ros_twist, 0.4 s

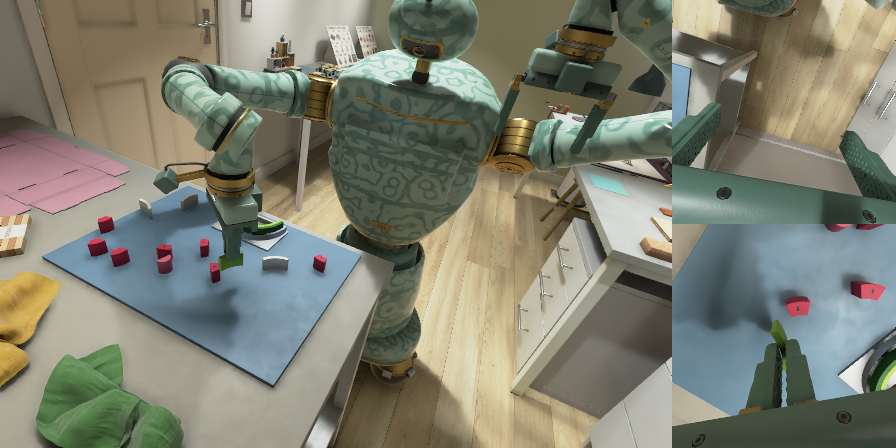R 597 -189 843, -1 -2 -100, -63 -77 2, 6. L 345 227 1076, 0 0 -100, 0 100 0, 110. Base. Camera 977 78 1218, -81 -21 -55, -34 93 15

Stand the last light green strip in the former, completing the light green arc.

right_twist: {linear: {x: -0.232, y: -0.130, z: 0.016}, angular: {x: -0.22, y: 0.09, z: 1.09}}
right_gripper: {position: 0.004}
left_twist: {linear: {x: 0.000, y: 0.000, z: 0.000}, angular: {x: 0.00, y: 0.00, z: 0.00}}
left_gripper: {position: 0.110}
cmd_vel: {linear: {x: 0.000, y: 0.000}, angular: {z: 0.000}}
